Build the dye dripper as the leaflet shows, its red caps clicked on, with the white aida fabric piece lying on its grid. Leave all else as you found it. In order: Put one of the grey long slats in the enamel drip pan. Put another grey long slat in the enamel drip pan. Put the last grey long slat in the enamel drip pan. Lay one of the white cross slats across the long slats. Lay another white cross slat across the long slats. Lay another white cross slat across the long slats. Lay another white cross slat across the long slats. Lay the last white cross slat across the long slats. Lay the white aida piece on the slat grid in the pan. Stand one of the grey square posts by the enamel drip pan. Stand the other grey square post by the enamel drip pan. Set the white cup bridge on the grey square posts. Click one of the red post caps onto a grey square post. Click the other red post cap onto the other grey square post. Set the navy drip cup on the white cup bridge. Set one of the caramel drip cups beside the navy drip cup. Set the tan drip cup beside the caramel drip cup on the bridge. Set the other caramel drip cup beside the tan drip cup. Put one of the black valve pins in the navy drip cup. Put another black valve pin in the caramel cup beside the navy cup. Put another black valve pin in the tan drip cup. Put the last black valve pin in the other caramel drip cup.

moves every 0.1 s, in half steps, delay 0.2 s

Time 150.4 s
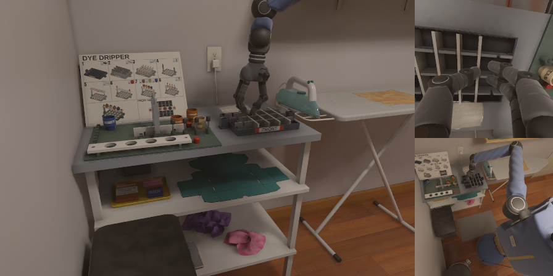C523 R537579512491600497407490465012t500482677i515517678m485516678e633432488

R398462474496458500500e398490508
R398464472496458500500e398498504
R398464472496458500500e392500500
R400464472498458500500e394508496
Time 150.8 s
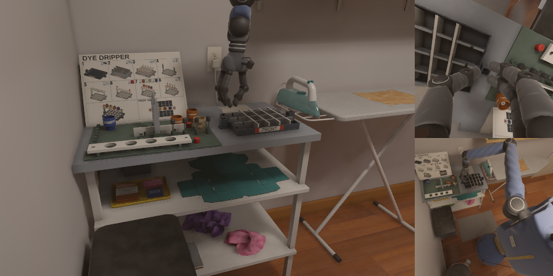C523 R518571508492599492420489441012t500482677i515517678m485516678e617429490

R400462474498458500500
R400466472496458502500
R402466474496458502500
R402464474496458502500
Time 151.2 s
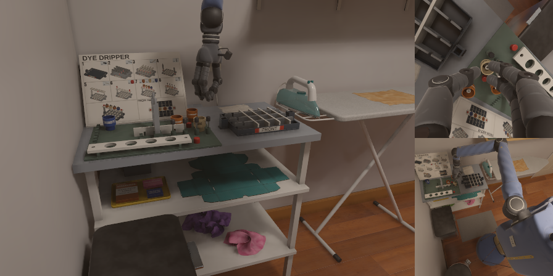C523 R496563502495599488443487419012t500482677i515517678m485516678e597429490

R402466472496460502500e390522476
R400466472496460502500
R402468474498458502500
R402476474498458502500
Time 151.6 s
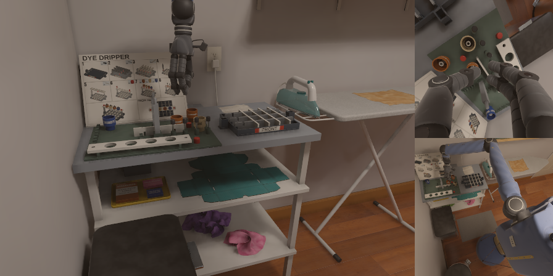C523 R474556496498599483471483406012t500482677i515517678m485516678e576430486

R402492472496458504500
R410518475496462504500
R431554480498470502500
R453582487500478502500
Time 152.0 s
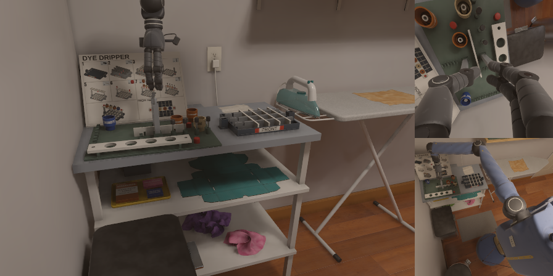C523 R452552491502598480502480402012t500482677i515517678m485516678e552436478

R471592492502486504500
R484584495502492504500e439542455
R490572497502494502500e441542453
R492554498502496502500
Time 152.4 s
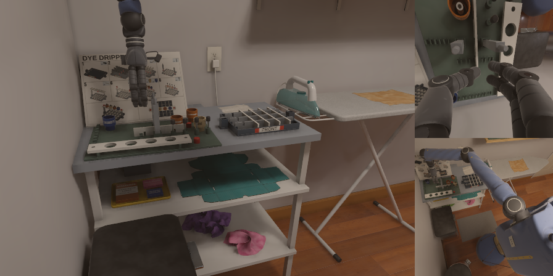C523 R440568488505597478520478405012t500482677i515517678m485516678e533444468

R496538498502496502500
R502522498
R504508498
hold
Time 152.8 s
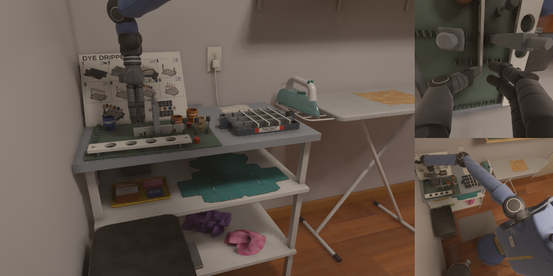C523 R437582487505598479524478406012t500482677i515517678m485516678e525450461

hold
R504504498
R504512498
R504520498500500502500
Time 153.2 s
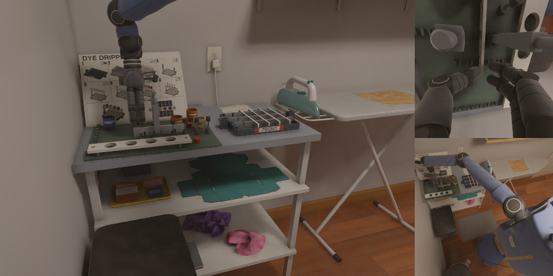C523 R437583487505598479525478406012t500482677i515517678m485516678e525451461

R504520498
R506514498
R504506498
hold
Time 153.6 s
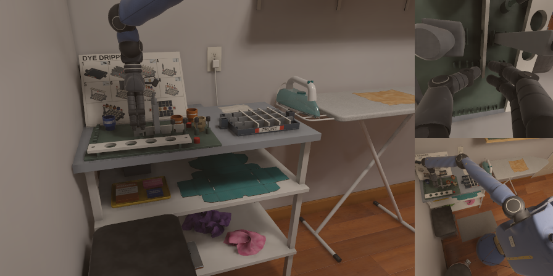C523 R436588487504598479525479406012t500482677i515517678m485516678e524453460

hold
hold
Rt500505500i500495500m500495500
hold
Rt500505500i500495500
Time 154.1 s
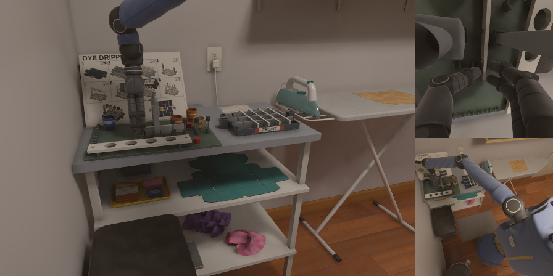C523 R436589487504598479525479406012t500482677i515517678m485516678e524454460

Rt500505500i500495500m500495500
Rt500500499i500495500m500500499
Rt500506497i500496498m500495498
Rt500512494i500492496m500491496
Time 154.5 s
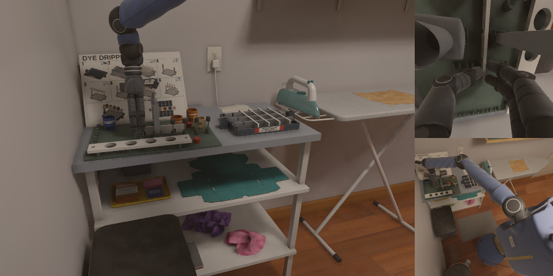C523 R436589487504598479525479406003t500487677i515512679m485512679e524454460

Rt500518492i500490495m500488495
Rm500488495
R506496498i500489495
R506490498
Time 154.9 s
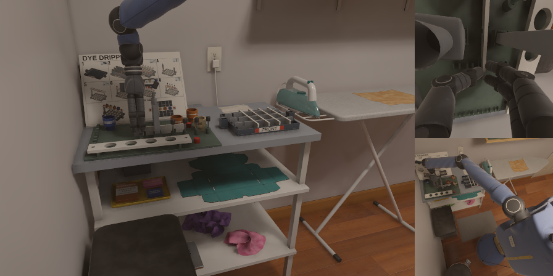C523 R436589488504598479525479406001t500488676i515511678m485511678e524454460

R506478498
R506462498500498502500
R510446497500498504500
R516428497502496506500
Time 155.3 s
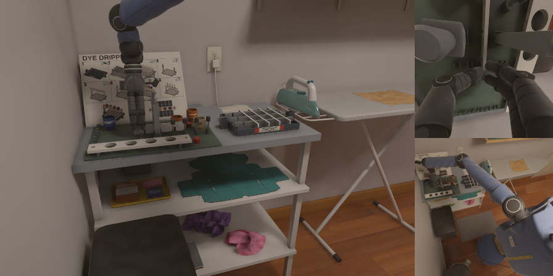C523 R436586488504598479525479406001t500488676i515511678m485511678e525453461

R520410499502494508500
R524400499502490508500
R528394500502488508500
R538396500502484506500
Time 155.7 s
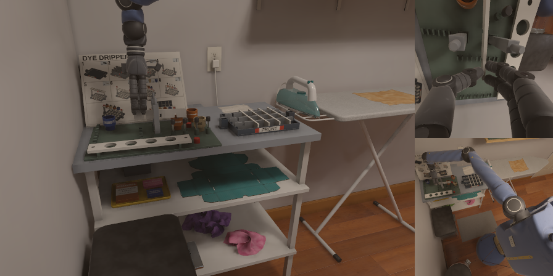C523 R439570488499598481530483406001t500488676i515511678m485511678e536444470

R552404503502476504500
R570426506502466504500
R593456509504456504500
R605490510506452504500e576486528
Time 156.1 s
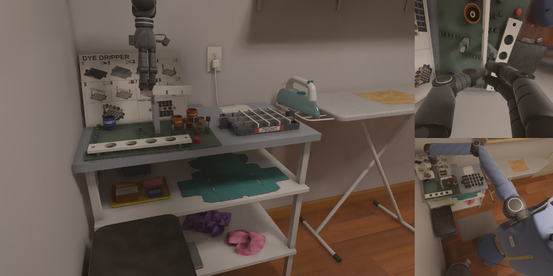C523 R448549489496599484544488411001t500488676i515511678m485511678e553435479

R609516510506450502500
R605532510506450500500
R605540510506452500500
R601538508506452500500
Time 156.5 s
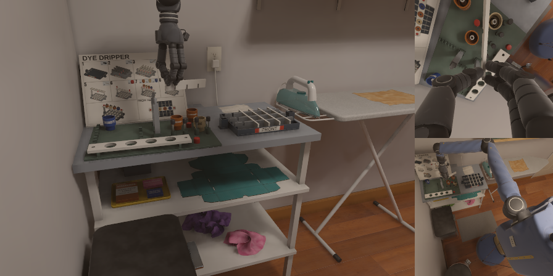C523 R470549491498599489573494432001t500488676i515511678m485511678e573430486

R603536510506454498500e551482509
R603536510506454498500e548484507
R605538510506452498500e544480505
R603538510506452496500e532478502
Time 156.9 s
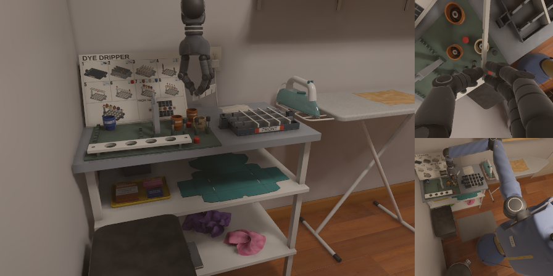C523 R491558494503600494592495462001t500488676i515511678m485511678e587425488

R603538510504452494500e528476500
R599538510504454494500e528478500
R593538509504456494500e522484501
R583536507502462494500
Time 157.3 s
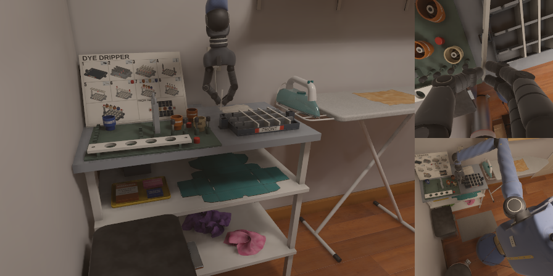C523 R514567496507600500600493497001t500488676i515511678m485511678e597419489

R568532504500468492500
R548524503500476494500
R530520502500486496500
R516512499502494498500
